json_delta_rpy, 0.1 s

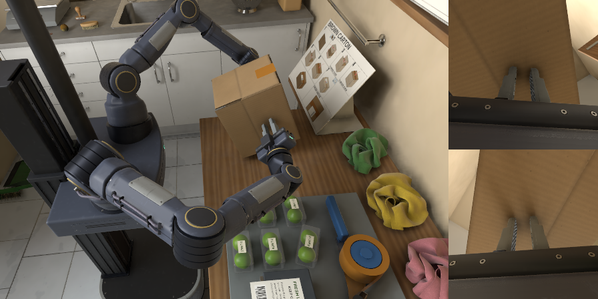R 533 -17 1034, 0 100 0, -70 0 -72, 20. L 534 184 1035, 0 -100 0, 70 0 72, 20. Base. Camera 351 -725 1657, 4 71 -71, 99 -10 -5

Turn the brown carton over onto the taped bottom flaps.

{"right": {"position": {"x": 0.0, "y": 0.4, "z": -3.0}, "rotation": {"roll": 0.1, "pitch": 11.6, "yaw": -0.1}}, "left": {"position": {"x": -0.3, "y": -0.3, "z": -3.0}, "rotation": {"roll": 0.4, "pitch": 11.4, "yaw": 0.0}}}
